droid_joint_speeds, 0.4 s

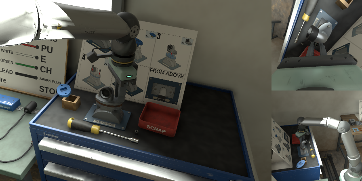R joints 44 20 11 83 -4 77 -160, 462 -310 100, 0 0 -100, 80 61 0, 17. Torso joints 431. Camera -94 -447 522, 81 13 -57, 23 -97 11

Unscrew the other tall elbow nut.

[-0.15, 0.00, -0.21, -0.06, 0.07, 0.06, 1.21, 0.85, 0.000]
